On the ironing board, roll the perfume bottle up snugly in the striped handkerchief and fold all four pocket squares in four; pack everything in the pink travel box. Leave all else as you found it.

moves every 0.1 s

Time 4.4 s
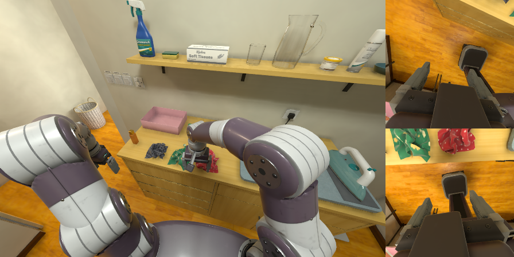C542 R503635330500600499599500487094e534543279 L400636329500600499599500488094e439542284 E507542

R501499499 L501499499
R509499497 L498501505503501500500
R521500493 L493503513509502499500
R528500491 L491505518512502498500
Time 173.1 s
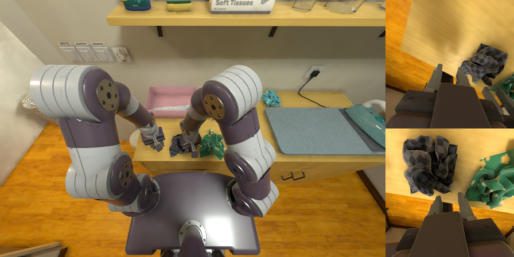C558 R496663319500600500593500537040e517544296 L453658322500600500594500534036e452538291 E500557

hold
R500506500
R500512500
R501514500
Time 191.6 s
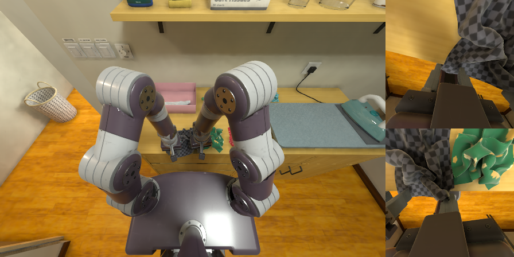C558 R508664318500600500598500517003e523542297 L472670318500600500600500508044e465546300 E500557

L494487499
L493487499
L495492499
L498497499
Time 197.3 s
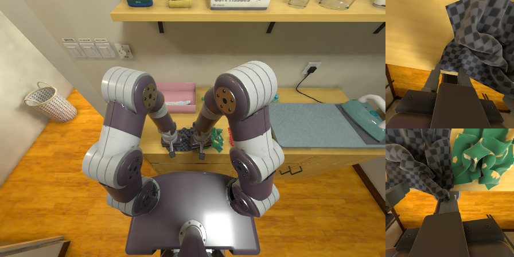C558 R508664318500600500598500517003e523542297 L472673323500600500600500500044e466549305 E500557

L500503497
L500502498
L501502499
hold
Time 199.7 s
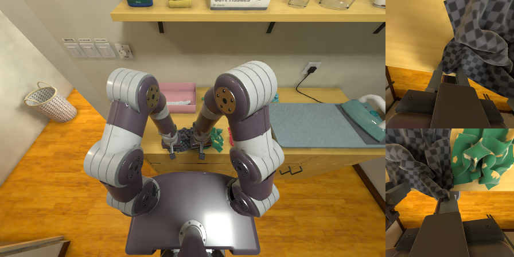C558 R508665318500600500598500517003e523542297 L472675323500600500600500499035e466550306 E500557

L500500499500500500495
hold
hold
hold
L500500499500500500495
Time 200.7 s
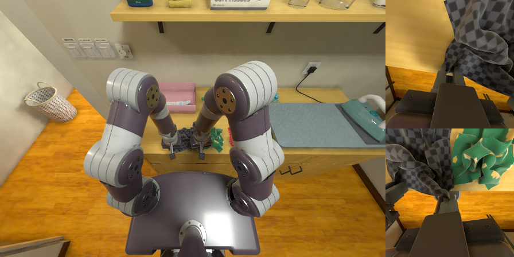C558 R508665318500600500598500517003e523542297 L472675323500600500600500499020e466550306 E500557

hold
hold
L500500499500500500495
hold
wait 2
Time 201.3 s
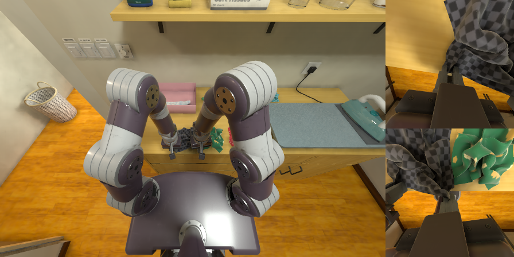C558 R508665318500600500598500517003e523542297 L472675323500600500600500499015e466550306 E500557

L501500499500500500495
hold
hold
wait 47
L500500499500500500497
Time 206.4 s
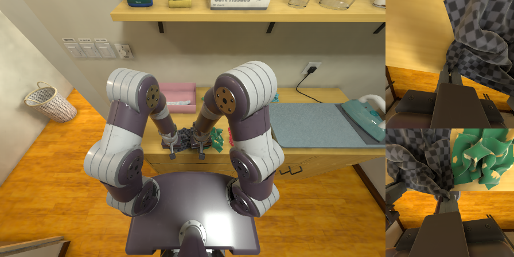C558 R508665318500600500598500517003e523542297 L472675323500600500600500499010e466550306 E500557

hold
hold
hold
L500500500500500500495
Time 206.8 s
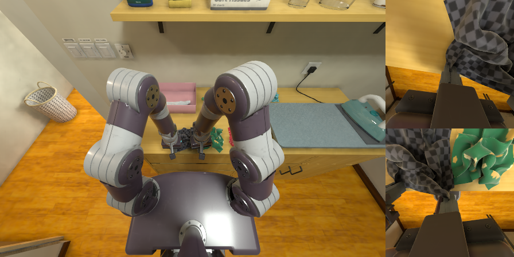C558 R508665318500600500598500517003e523542297 L472675323500600500600500499002e466550306 E500557

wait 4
L500500499
hold
hold
R500498499 L500495499
R500496499 L500489499
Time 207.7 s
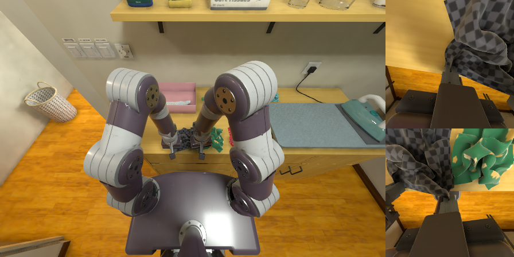C558 R508664318500600500598500517003e523542297 L472675323500600500600500499002e466550305 E500557

R500495499 L500485499
R501494499 L500484498
R501492499500502500500 L500482498
R501491499500503500500 L501481499
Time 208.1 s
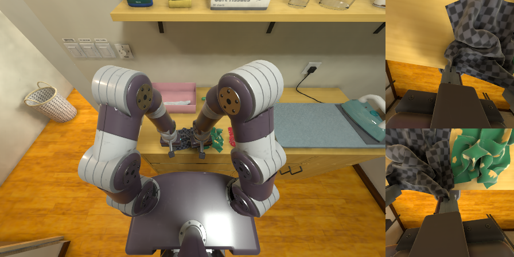C558 R508662318499600500599501516003e524541295 L472668323500600500600500499002e464545300 E500557

R501489498500504500500 L500480498
R501486498500504499500 L500479497
R501484499500504499500 L499478496
R500483499500504500500e511495483 L499478495e496493490
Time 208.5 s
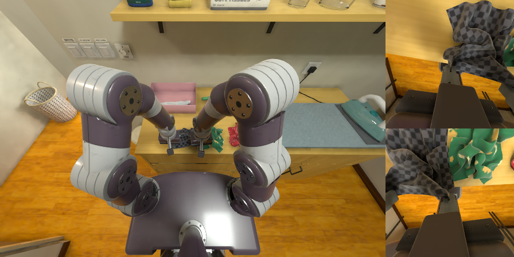C558 R508656318500600500599500511003e527538291 L472659322500600500600500499002e461540292 E500557

R501481498500504500500e512493483 L499476494e493488478
R502479499500504500500e512491483 L499476494
R501477498500504500500 L498473493
R501476498500504500500 L498473493
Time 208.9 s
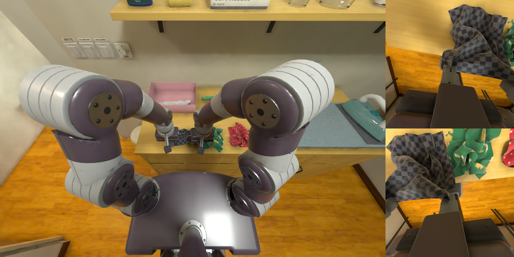C558 R509647318500600500600500505003e532534283 L471648320500600500600500499002e458534281 E500557

R502473498500504499500 L499471494
R503474498500504499500 L499472494
R501484499 L499482495
R500494499
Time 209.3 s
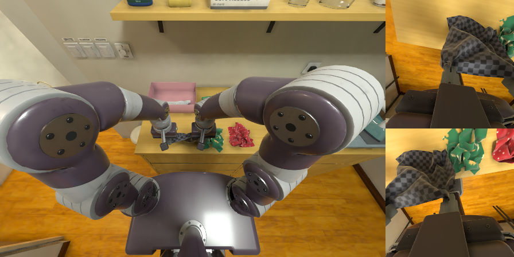C558 R509637318500600500600500500003e537532276 L471637318500600501600500499002e454531271 E500557

hold
hold
hold
hold
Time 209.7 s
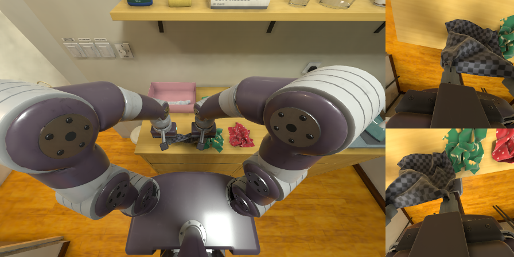C558 R509637317500600500600500500003e537532276 L471637317500600500600500499002e454531271 E500557

hold
R501498500 L500498500
R501492500e500493500 L500492500e500493500
R500484500e500484500 L501484500e500484501
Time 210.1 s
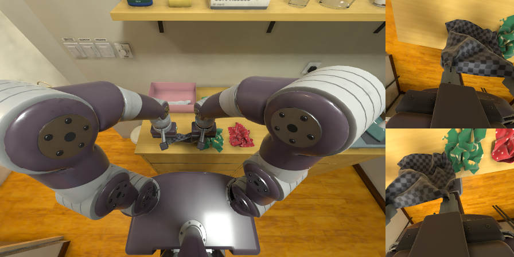C558 R509637317500600500600500500003e537532276 L471637318500600500600500499002e454531270 E500557

R500477499e500479499 L501477499e500479499
R500475499e502478497 L500475499500500501500e499478497
R500476499e501479498 L500475499e499479497
R500480500e500480500 L500479499e500480500
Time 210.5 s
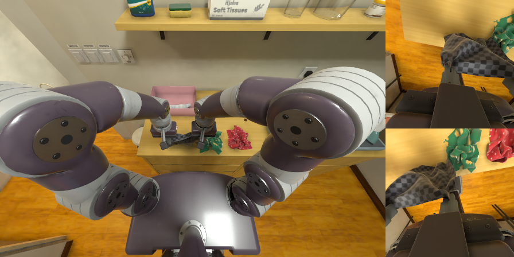C558 R509636317500600500600500500003e537531275 L471636318499600500600501500002e454531270 E500557

R500486500e498481504 L500486500e502481505
Re498489504 Le502489505
hold
hold
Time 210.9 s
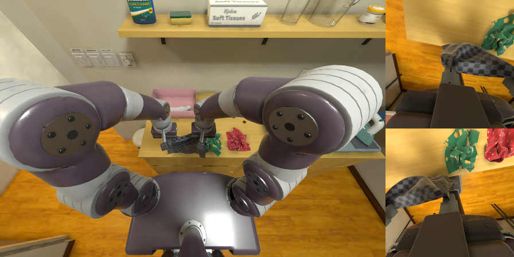C558 R509638317500600500600500500003e536532276 L471638318499600500600501500002e455531271 E500557

hold
hold
hold
hold
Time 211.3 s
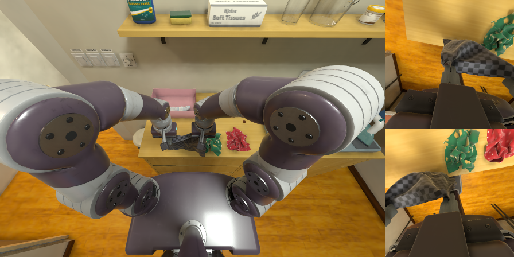C558 R509637318500600500600500500003e537532276 L471637318499600500600501500002e454531271 E500557

hold
hold
hold
hold
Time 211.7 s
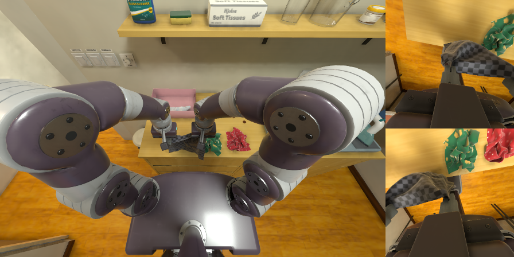C558 R509637317500600500600500500003e537532276 L471637318499600500600501499002e454531271 E500557

hold
hold
hold
hold
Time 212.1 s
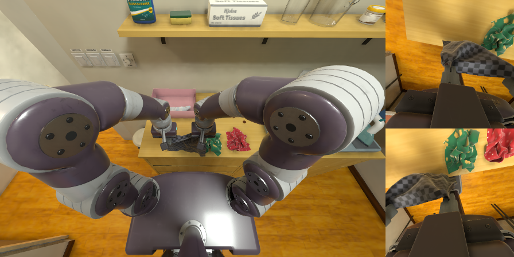C558 R509637317500600500600500500003e537532276 L471637318499600500600501499002e454531271 E500557

hold
hold
hold
hold
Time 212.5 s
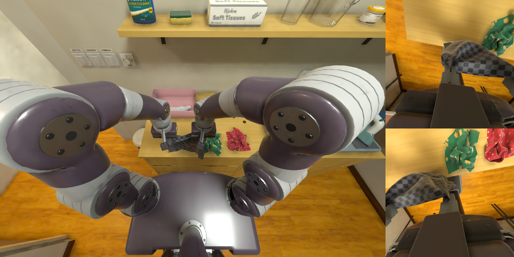C558 R509637317500600500600500500003e537532276 L471637318499600500600501500002e454531271 E500557

hold
hold
hold
hold
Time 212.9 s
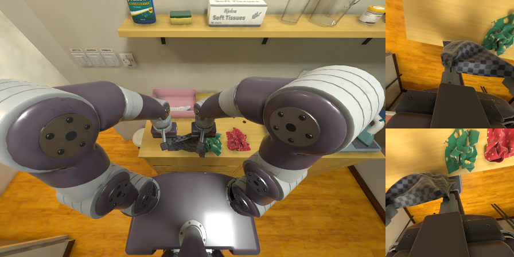C558 R509637317500600500600500500003e537532276 L471637318499600500600501499002e454531271 E500557

hold
hold
hold
hold
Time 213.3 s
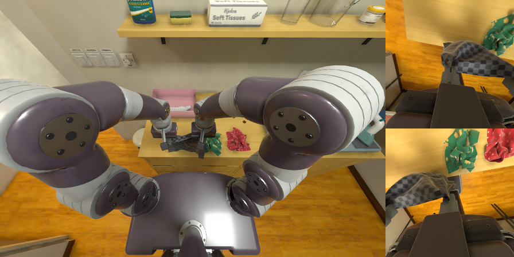C558 R509637317500600500600500500003e537532276 L471637318499600500600501499002e454531271 E500557

hold
hold
hold
hold
